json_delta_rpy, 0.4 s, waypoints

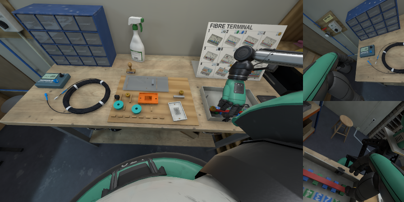R 214 -413 977, -2 -1 -100, -89 46 1, 33, tips 15 22 125, 23 70 125, 6 71 125, -10 40 66, -22 39 59. L 361 378 1302, 0 -1 -100, -99 -16 0, 96, tips 15 12 123, 21 -106 124, 4 -106 125, -13 -107 122, -28 -104 102. Base. Head -18 52. Camera 94 -22 1364, 54 -19 -82, -30 -95 2

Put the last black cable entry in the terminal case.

{"right": {"position": {"x": 84.1, "y": 43.6, "z": 1.3}, "rotation": {"roll": 0.0, "pitch": -0.3, "yaw": -26.7}, "thumb": {"thumb_x": -0.1, "thumb_y": -0.4, "thumb_z": 0.0}, "index": {"index_x": 0.0, "index_y": -0.1, "index_z": 0.0}, "middle": {"middle_x": 0.0, "middle_y": -0.1, "middle_z": 0.0}, "ring": {"ring_x": -0.1, "ring_y": 0.1, "ring_z": -0.3}, "little": {"little_x": 0.2, "little_y": 0.0, "little_z": 0.1}}, "left": {"position": {"x": 0.4, "y": -0.2, "z": 0.0}}, "base": {"forward": 0.1, "left": -0.1, "turn_left": 0.0}}
